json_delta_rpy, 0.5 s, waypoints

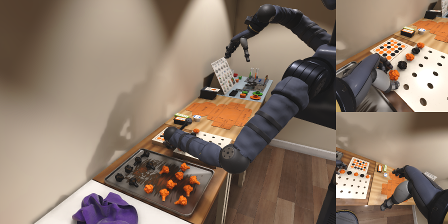R 440 34 476, 0 0 -100, 100 0 0, 96, tips 15 -12 123, 21 106 124, 4 106 125, -13 107 122, -28 104 102. L 530 305 46, -8 -54 -84, -99 17 -1, 30, tips 15 -16 124, 15 -77 125, 7 -45 68, -10 -41 59, -22 -41 54. Base. Camera -187 1017 673, 69 -60 -40, -66 -75 1

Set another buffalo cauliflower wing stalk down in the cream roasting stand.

{"right": {"position": {"x": -0.1, "y": 0.1, "z": 0.0}}, "left": {"position": {"x": -23.9, "y": 19.2, "z": 31.2}, "rotation": {"roll": 0.8, "pitch": -0.1, "yaw": -2.4}, "grip": 0.32, "thumb": {"thumb_x": 0.1, "thumb_y": -0.2, "thumb_z": 0.0}, "index": {"index_x": 0.1, "index_y": -0.6, "index_z": 0.0}, "middle": {"middle_x": 0.0, "middle_y": 0.5, "middle_z": 5.4}, "ring": {"ring_x": 0.1, "ring_y": 0.9, "ring_z": 5.6}, "little": {"little_x": 0.6, "little_y": 1.3, "little_z": 5.2}}, "base": {"forward": -0.2, "left": 0.0, "turn_left": 0.0}}
